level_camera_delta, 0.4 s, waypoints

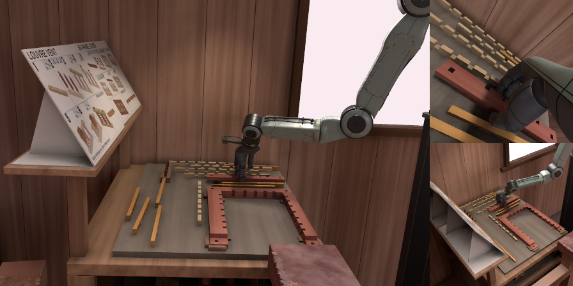R 128 545 1568, 0 100 0, -2 0 100, 42, tips 19 26 149, 31 87 150, 8 87 150, -13 48 80. Base. Camera 592, 1 26 97, 100 -5 0

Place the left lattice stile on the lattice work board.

R500500500500499500492t501506500i500495500m500495500r500500500 B500500500
